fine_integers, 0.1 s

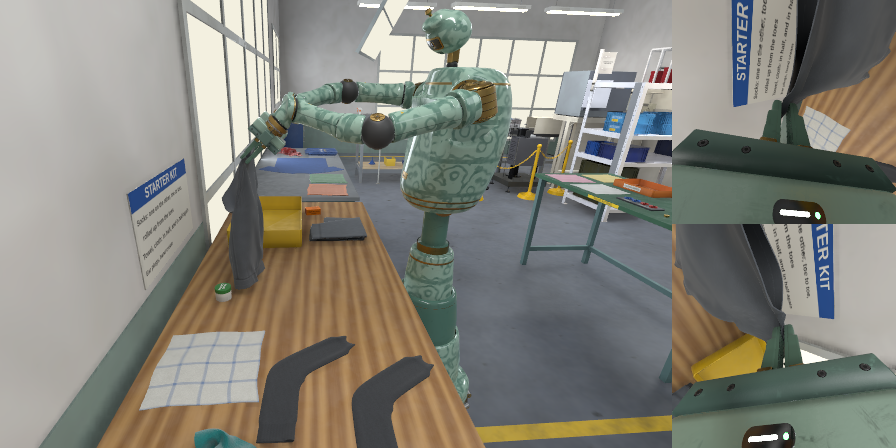R 697 -70 1300, 71 0 -70, 70 -1 71, 4. L 697 136 1296, 71 -1 -71, -71 2 -71, 9. Base. Camera 525 1291 1518, -9 -93 -36, -100 9 2
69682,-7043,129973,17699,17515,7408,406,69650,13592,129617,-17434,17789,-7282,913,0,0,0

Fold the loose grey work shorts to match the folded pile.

68550,-7043,128607,17682,17509,7424,110,68518,13592,128151,-17420,17790,-7289,522,4,7,0
